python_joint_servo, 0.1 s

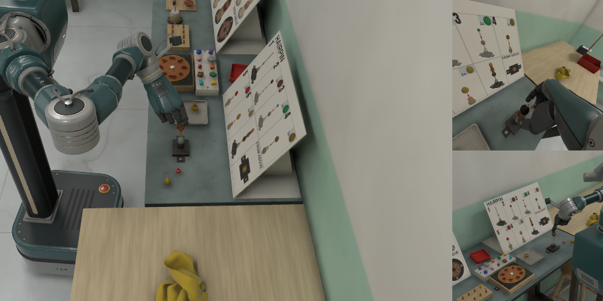R joints 102 53 -101 134 -123 101 -37, 473 -164 140, 27 18 -95, 53 -85 -1, 23, tips 15 21 125, 15 73 125, 6 44 74, -10 40 66, -22 39 60. Torso joints 661. Base. Camera 560 -1099 1069, 4 66 -75, 100 4 8
arm.servo_j([1.785, 0.922, -1.769, 2.340, -2.146, 1.764, -0.643])
arm.gripper.move(0.023)
arm.move_thumb(0.015, 0.021, 0.125)
arm.move_index(0.015, 0.073, 0.125)
arm.move_middle(0.006, 0.044, 0.074)
arm.move_ring(-0.010, 0.040, 0.066)
arm.move_little(-0.022, 0.039, 0.060)
torso.move(0.661)
base.move(0.000, 0.000, 0.000)

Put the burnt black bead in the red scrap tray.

arm.servo_j([1.782, 0.913, -1.767, 2.339, -2.139, 1.778, -0.621])
arm.gripper.move(0.014)
arm.move_thumb(0.015, 0.027, 0.125)
arm.move_index(0.015, 0.068, 0.125)
arm.move_ring(-0.010, 0.041, 0.066)
